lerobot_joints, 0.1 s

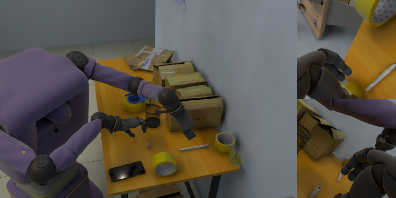R joints 84 -1 -89 95 -159 54 -117, 487 204 126, 27 32 -91, 59 69 42, 36, tips 17 14 105, 26 67 106, 7 67 106. L joints 72 31 -44 82 30 -89 -22, 678 320 140, 11 63 -77, -80 51 31, 39, tips 16 -13 106, 26 -68 107, 7 -68 107. Torso joints 235. Camera 1017 -539 940, -44 69 -57, 85 53 -1
{"right_j1.pos": 84.2, "right_j2.pos": -0.9, "right_j3.pos": -89.3, "right_j4.pos": 95.4, "right_j5.pos": -158.7, "right_j6.pos": 54.0, "right_j7.pos": -117.1, "right_grip.pos": 44, "right_thumb_x.pos": 16.7, "right_thumb_y.pos": 14.5, "right_thumb_z.pos": 105.2, "right_index_x.pos": 26.3, "right_index_y.pos": 66.5, "right_index_z.pos": 106.3, "right_middle_x.pos": 7.2, "right_middle_y.pos": 66.5, "right_middle_z.pos": 106.3, "left_j1.pos": 72.3, "left_j2.pos": 31.2, "left_j3.pos": -44.2, "left_j4.pos": 81.8, "left_j5.pos": 30.1, "left_j6.pos": -88.6, "left_j7.pos": -21.9, "left_grip.pos": 47, "left_thumb_x.pos": 16.3, "left_thumb_y.pos": -13.1, "left_thumb_z.pos": 105.7, "left_index_x.pos": 26.3, "left_index_y.pos": -67.7, "left_index_z.pos": 106.8, "left_middle_x.pos": 7.2, "left_middle_y.pos": -67.7, "left_middle_z.pos": 106.8, "t1.pos": 234.8}

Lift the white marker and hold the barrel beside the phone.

{"right_j1.pos": 87.2, "right_j2.pos": -1.0, "right_j3.pos": -90.4, "right_j4.pos": 97.5, "right_j5.pos": -158.7, "right_j6.pos": 55.7, "right_j7.pos": -114.6, "right_grip.pos": 44, "right_thumb_x.pos": 16.8, "right_thumb_y.pos": 14.2, "right_thumb_z.pos": 105.2, "right_index_x.pos": 26.3, "right_index_y.pos": 66.6, "right_index_z.pos": 106.3, "right_middle_x.pos": 7.2, "right_middle_y.pos": 66.6, "right_middle_z.pos": 106.3, "left_j1.pos": 72.1, "left_j2.pos": 31.5, "left_j3.pos": -41.7, "left_j4.pos": 85.1, "left_j5.pos": 29.1, "left_j6.pos": -91.2, "left_j7.pos": -22.2, "left_grip.pos": 47, "left_thumb_x.pos": 16.4, "left_thumb_y.pos": -12.8, "left_thumb_z.pos": 105.7, "left_index_x.pos": 26.3, "left_index_y.pos": -67.3, "left_index_z.pos": 107.0, "left_middle_x.pos": 7.2, "left_middle_y.pos": -67.3, "left_middle_z.pos": 107.0, "t1.pos": 210.5}
